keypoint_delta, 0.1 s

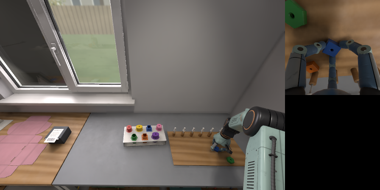R 534 774 417, -1 100 0, -79 -1 61, 37, tips 0 -26 146, 24 13 146, -23 13 147. Base. Camera 799, 0 58 81, 100 0 0

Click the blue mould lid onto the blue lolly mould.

R499497500489501509513501491t500506498i489495496m511495496 B500500500
